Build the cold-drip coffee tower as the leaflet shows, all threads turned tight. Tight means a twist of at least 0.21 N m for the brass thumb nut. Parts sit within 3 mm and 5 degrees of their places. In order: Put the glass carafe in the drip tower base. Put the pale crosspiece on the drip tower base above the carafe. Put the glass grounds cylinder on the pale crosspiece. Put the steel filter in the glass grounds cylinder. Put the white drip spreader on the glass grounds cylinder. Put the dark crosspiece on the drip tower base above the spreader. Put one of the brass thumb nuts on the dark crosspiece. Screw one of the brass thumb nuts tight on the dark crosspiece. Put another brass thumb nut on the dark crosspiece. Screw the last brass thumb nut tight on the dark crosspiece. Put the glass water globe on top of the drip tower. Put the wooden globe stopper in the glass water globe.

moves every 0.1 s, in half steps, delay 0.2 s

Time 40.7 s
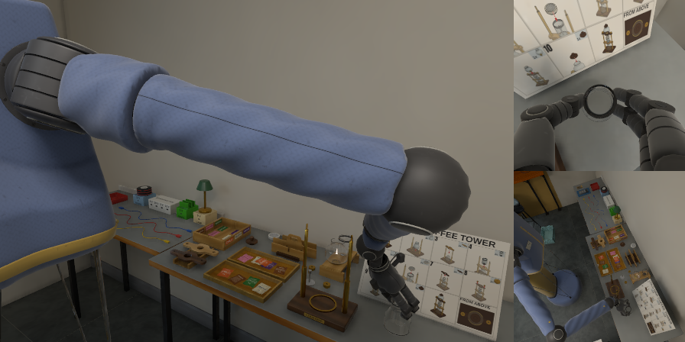C514 R612662473549585522540500408040t500468676i515531678m485531678e553533360

R472452488498496499500
R446446479500494500500
R426446470500492500500
R411452464499490502500
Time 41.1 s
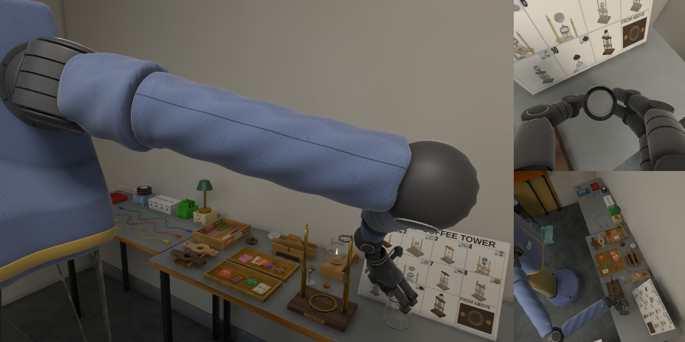C514 R606653470549584522542500409039t500468676i515529678m485531678e552528353

R403460463499488502500
R398464471499488502500e485478448
R392472487499486502500e489484463
R392480507499484502500e494496484
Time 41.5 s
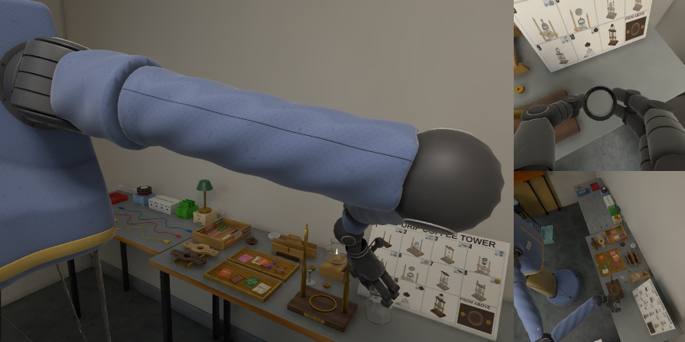C514 R585644463546585526550500413039t500468676i515529678m485531678e548523340

R394494528499482502500i500493498m500489497e503506507
R400504544499482502500
R412510551499480502500
R426512546499480502500
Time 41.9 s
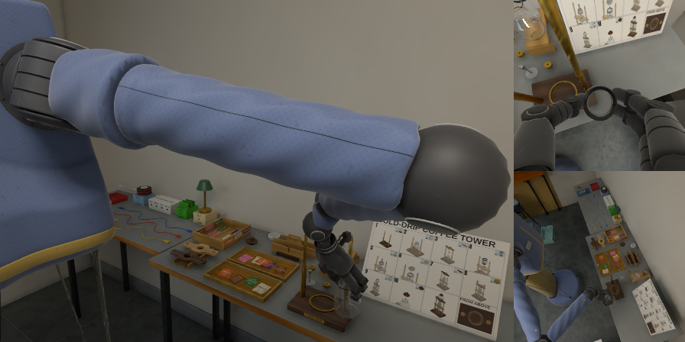C514 R562642468542585532561499421039t500468676i515529678m485531678e549524341

R443512536500482503500
R463510525500484503500
R473510518500486500500
R482508512500488500500
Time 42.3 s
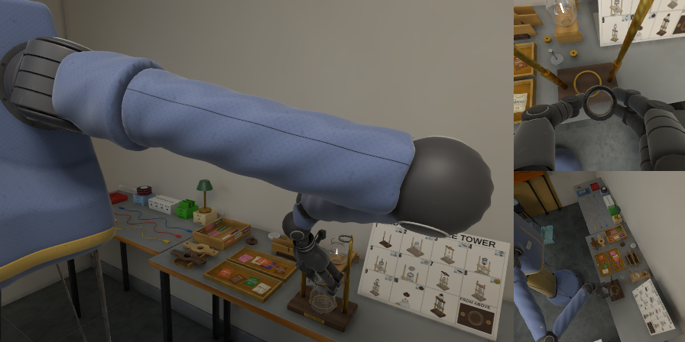C514 R550645477536586536571500430039t500468676i515529678m485531678e550528347

R490504507500490500500
R494502505500494500500
R493500503500496500500
R493498503
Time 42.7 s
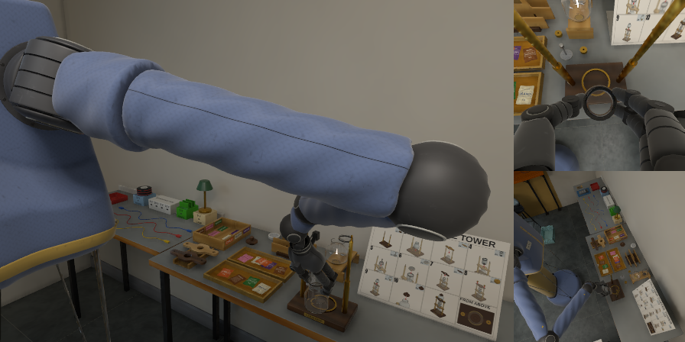C514 R547648479534586539576499435039t500468676i515529677m485531678e550529348

R496498502502498501500
hold
hold
hold
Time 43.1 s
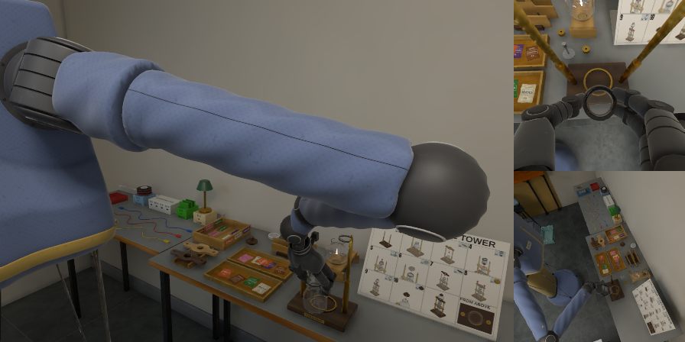C514 R547648479532586540577500436039t500468676i515529677m485531678e550529347

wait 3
R507496515497500500500
R520496531495500504500e512498538
R531498549495500507500e516496553
R537500558494500508500
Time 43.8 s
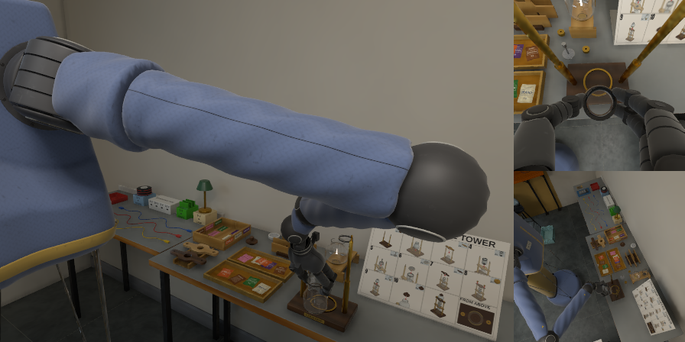C514 R549648482531587538577500436039t500468676i515529677m485531678e551529351

R533502550494500505500
R523506536495500504500
R512510521498500503500
R503512510
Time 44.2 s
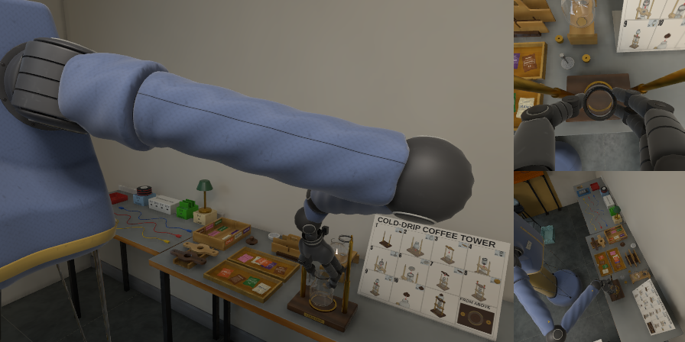C514 R556650492527590535577502436039t500468676i515529677m485531678e554530363

R499508502
R497504500
R497500500
R497498500498502499500
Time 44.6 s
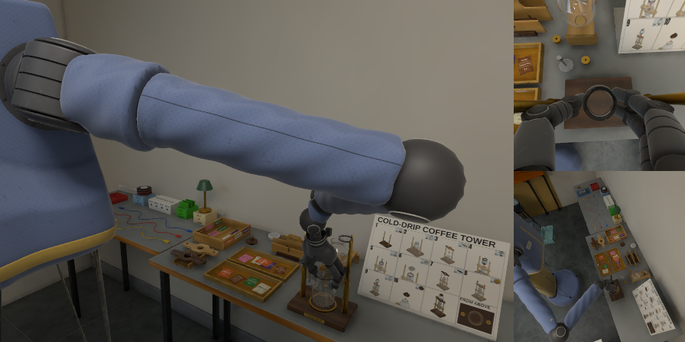C514 R558652494526590535577502437039t500468676i515529677m485531678e554531365

hold
hold
hold
hold
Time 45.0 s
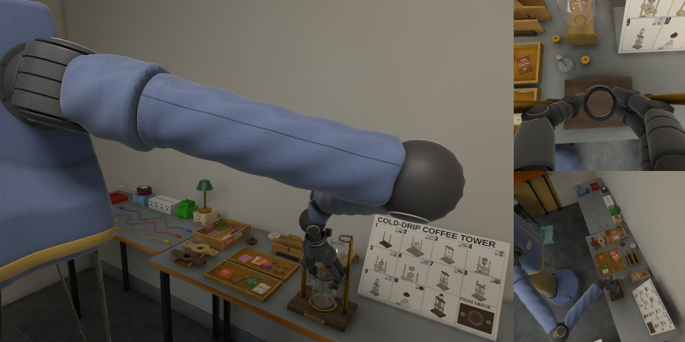C514 R558653494526590535577502436039t500468676i515529677m485531678e554531365

hold
R497498500
R497500500
R497502500
R496502502
R496502502
R497502500i500494499
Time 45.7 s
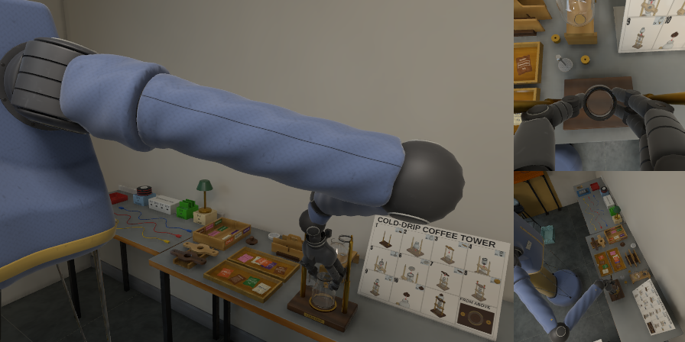C514 R558654494526590535577502436039t500469676i515529677m485531678e554531365

R497502500
R497504500
R497504500
hold
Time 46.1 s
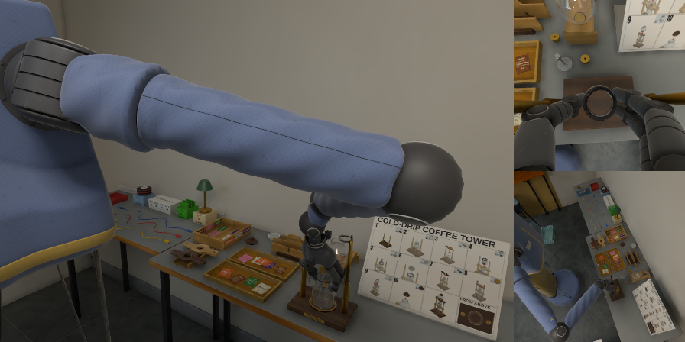C514 R558655494526590535577502436039t500469676i515529678m485531678e554532366

R499498502
hold
R497498500
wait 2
Rt500506499i500497500m500494499
Rt500499500i500499500m500499500
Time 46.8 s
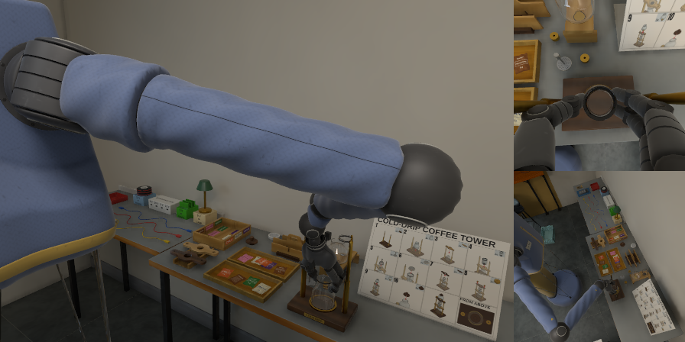C514 R558656494526590535577502436039t500469676i515529678m485531678e554532366

Rt500499500i500501500m500502500
Rt500498500i500502500m500502500
Rm500502500
hold
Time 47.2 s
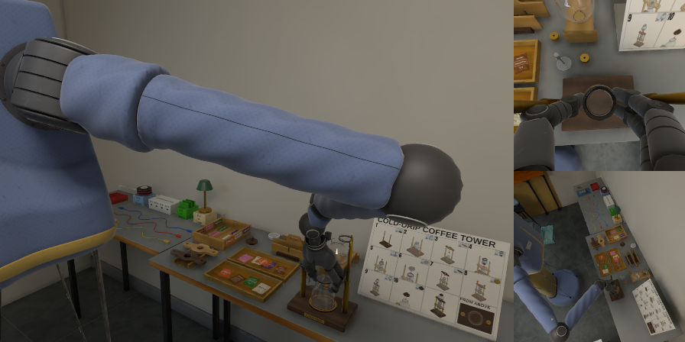C514 R558656494526590535577502436043t500466677i515531678m485533678e554532366

hold
Rm500499500
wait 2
R492498497t500493499i500508500m500506500
R489498492t500491499
R488496489t500492500
R486494488
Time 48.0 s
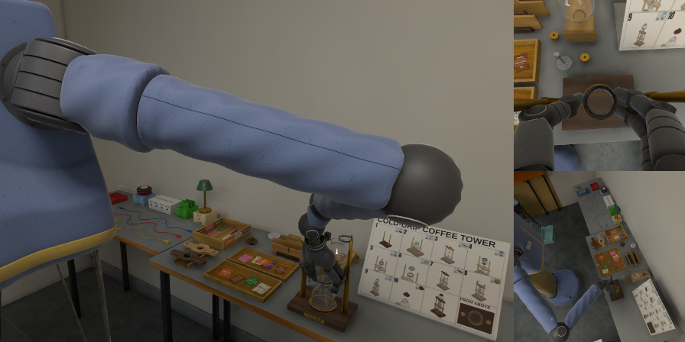C514 R557656493526590534577502436053t500461676i515537678m485537678e554533365

R479494478t500499501
R472492468t500504500i500495500m500496500
R463490462502502501500t500512500i500488500m500488500
R457490467503508502500t500512500i500488500m500488500e495492469
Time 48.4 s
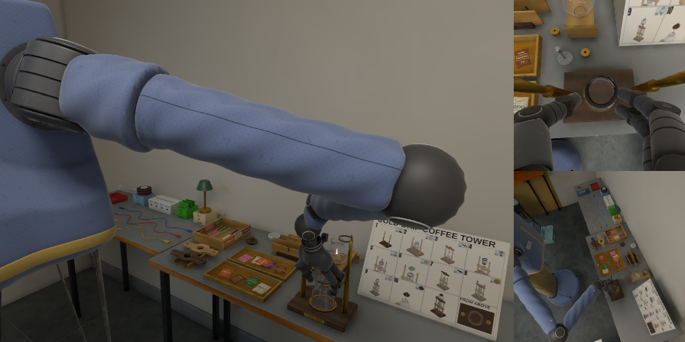C514 R553655488527590534577502436058t500458677i515539678m485539678e553532361

R446492486509524509500t500510500i500494500m500495500
R433490511515542513500i500496500m500496500
R424492532522556518500i500497499
R422492548527566521500t500501500i500499500m500498500
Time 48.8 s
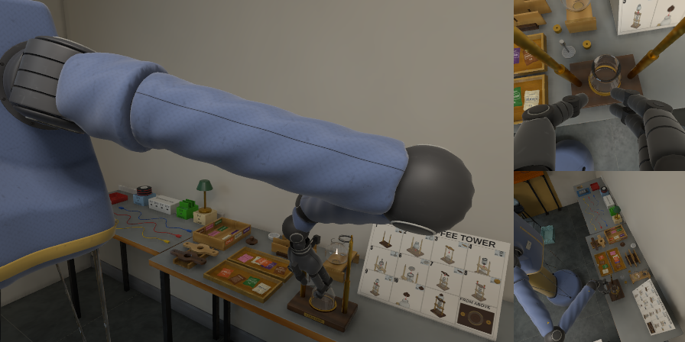C514 R541653485528589536563511423035t500471677i515528678m485529678e552533359

R421494552529568525500m500499500
R423490553529568528500e497542552
R427488554529566528500e496540558
R428488557529566528500
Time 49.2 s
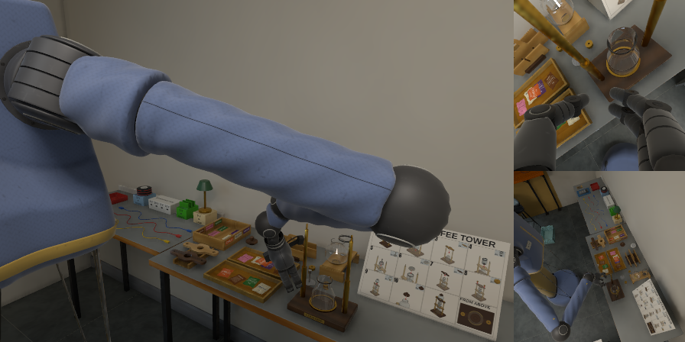C514 R525652496530587539514537408033t500472676i515527678m485527678e552543370

R431488559528564530500
R432486562527562534500
R435484564527562534500
R435484564526562536500e483546566
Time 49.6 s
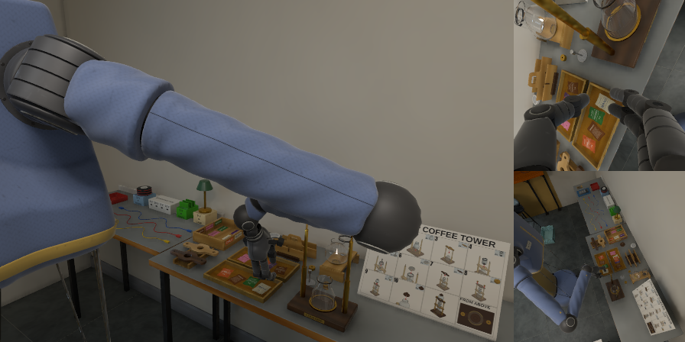C514 R510650510530585543460552424033t500472676i515527678m485527678e550554384

R434482569527562539500e480544567
R433480573527564541500e473548566
R433480573526564543500e468548566
R432482575525566545500e466550569
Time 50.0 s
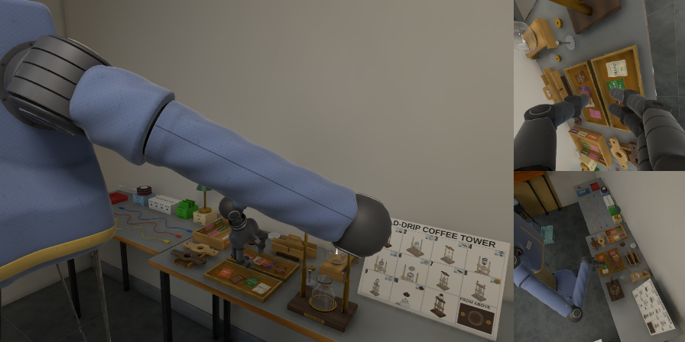C514 R496646525527585546418545465033t500472676i515527678m485527678e545565401

R434484576523566543500
R437490575520566544500
R436498577518566544500
R437504575513568544500
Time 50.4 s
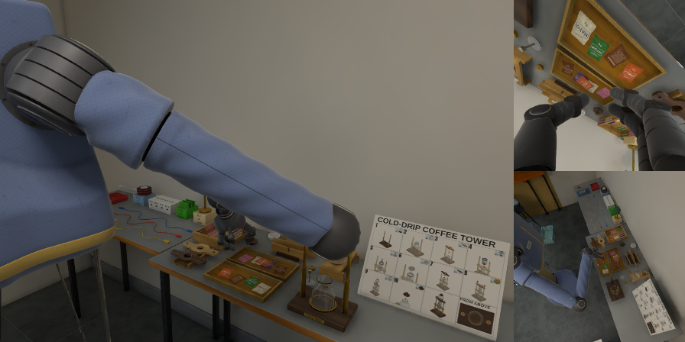C514 R482644542522585549403515518033t500472676i515527678m485527678e535577418

R437510575512570543500
R437516578510572541500
R436522577508574540500e425542584
R437524575507574539500e430526585
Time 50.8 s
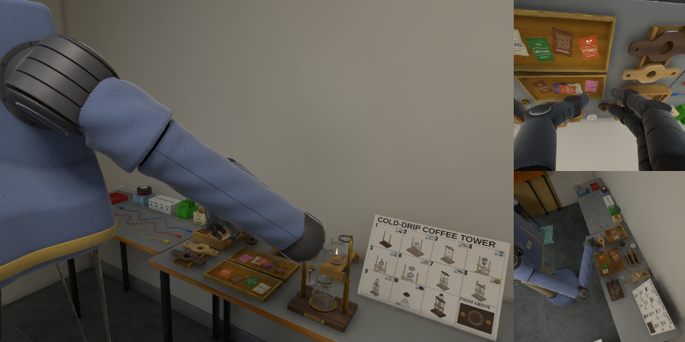C514 R469647559518587545426482565033t500472676i515527678m485527678e520589437

R438528574505574538500e444502590
R442532572503572534500e461472597
R443534570501572533500e470448604
R446536569499570529500e472434605
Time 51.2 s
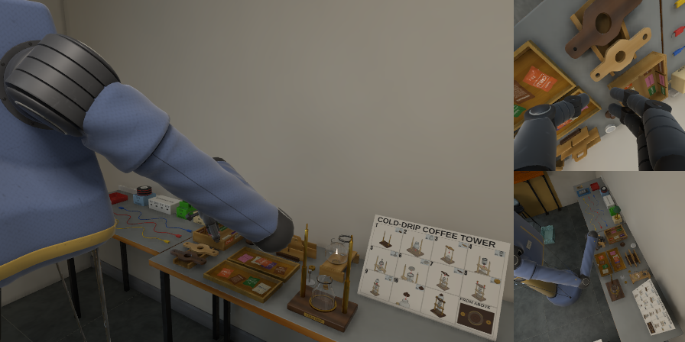C514 R455654576517591538480465592033t500472676i515527678m485527678e507589459

R453534560500562524500e472434595
R462526547499550519500e475446573
R472518532500536514500e480458552
R481510521499524509500e483474534
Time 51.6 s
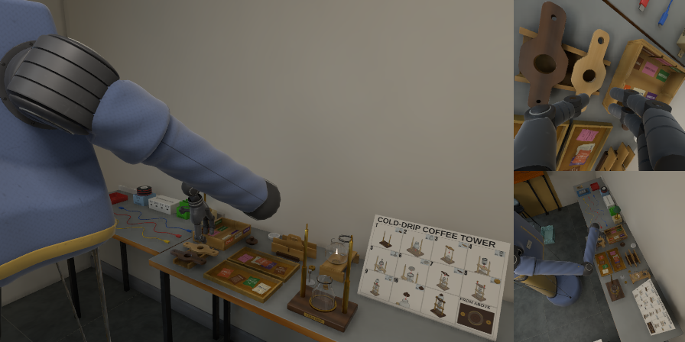C514 R445663590516594529534468588033t500472676i515527678m485527678e500576480

R488506514499516504500e484492518
R490504507500510503500e489502509
R492502504500506503500
R495502504500506503500
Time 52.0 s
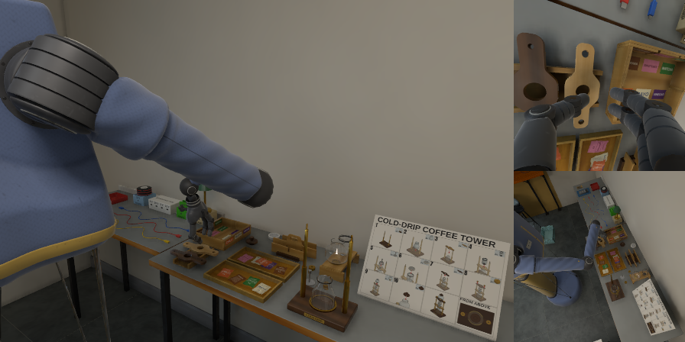C514 R443665593516595527545469584033t500472676i515527678m485527678e496572485

hold
R496498502
R497498500
hold
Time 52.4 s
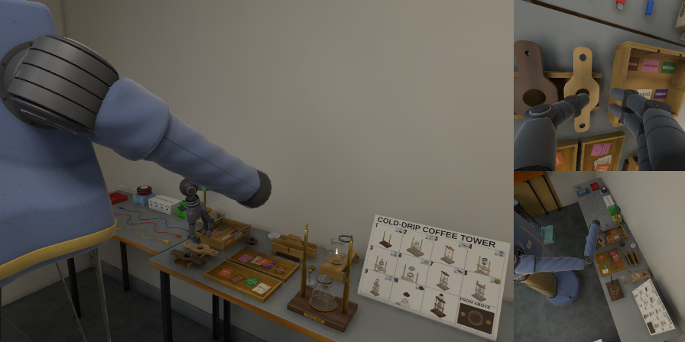C514 R442665594515595526547470583033t500472676i515527678m485527678e495573486

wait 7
R499498502
hold
hold
hold
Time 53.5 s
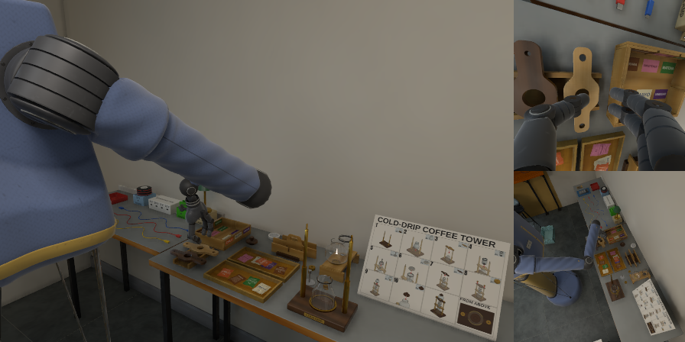C514 R442665594515595526547470583033t500472676i515527678m485527678e495573486

R501510496
R503522495500502500500
R504528498
R500526500
R498520499
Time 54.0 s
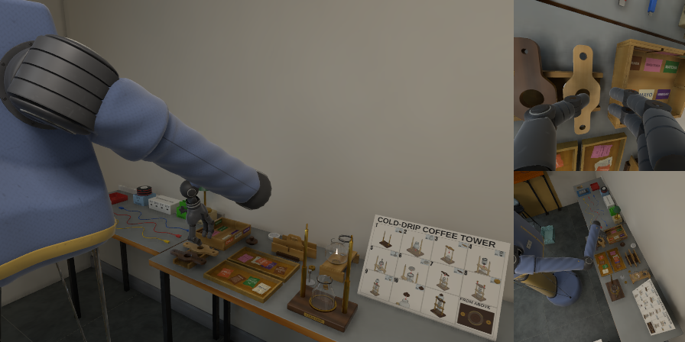C514 R443669593515595526548470582033t500472676i515527678m485527678e495575484

R497512498
R498506499
R498504499
hold
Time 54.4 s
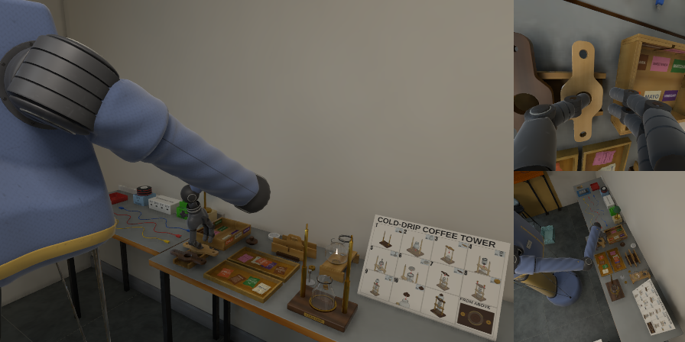C514 R443673593515595526548470582031t500473676i515527678m485527678e494576484

R497502498
R497504498493500503500t500498501
R495504497488500506500
R495504497485500507500
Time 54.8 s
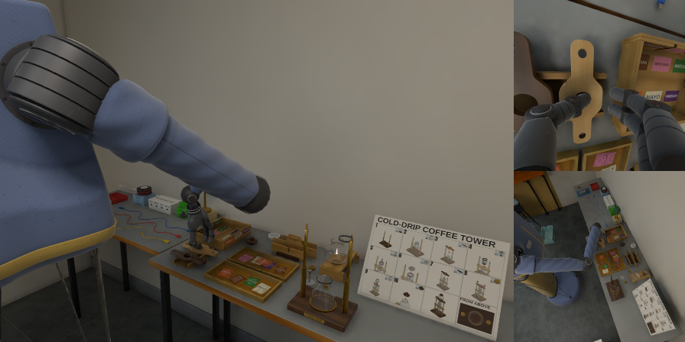C514 R443674593515596525548471583031t500473676i515527678m485527678e494577484

R493504495484500508500
R493504495484500508500e480480528
R495504497484500508500t500498500e482472532
R495502497484500508500e481472533
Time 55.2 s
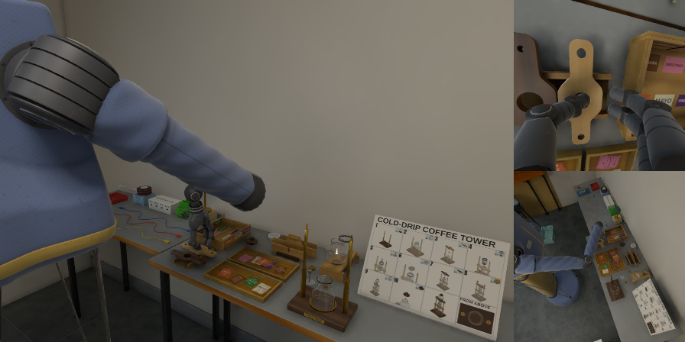C514 R443675592508599514550484585032t500472677i515527678m485527678e490574489

R496502495484500508500t500499500
Rt500501500
hold
R498496499500500500500
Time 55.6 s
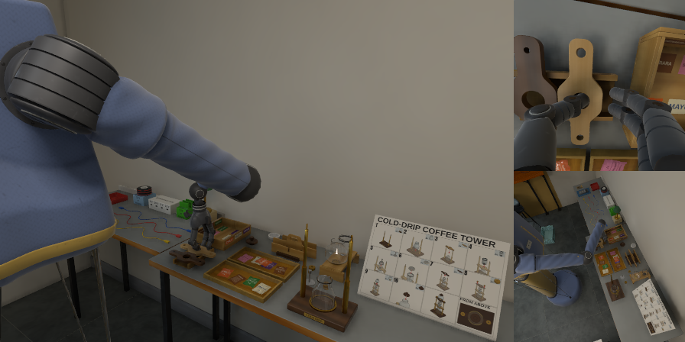C514 R442676591502600503550497586033t500471677i515527678m485527678e486571494

Rt500505500i500495500m500495500
Rt500505500
Rt500505500i500494500m500495500
Rt500506500i500494500m500495500
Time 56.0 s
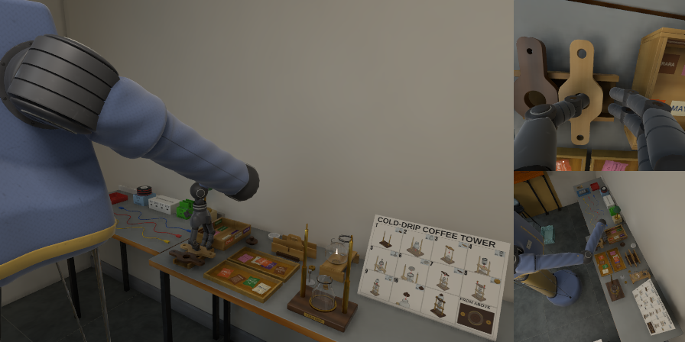C514 R442676591502600503550497586028t500474677i515525678m485525678e486571494

Rt500505500i500494500m500495500
Rt500506500i500494500m500495500
Rt500501500i500499500m500495500
Rt500504498i500496498m500497499
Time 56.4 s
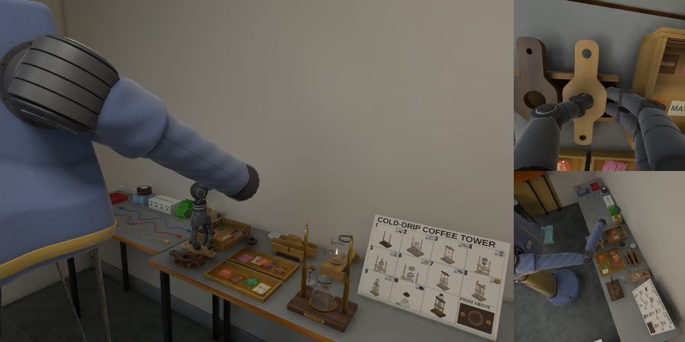C514 R442676591502600503550497586016t500480677i515519679m485519678e486571494

Rt500512495i500490496m500491496
Rt500520491i500485494m500486494
Rt500522490i500484494m500485494
R498498499
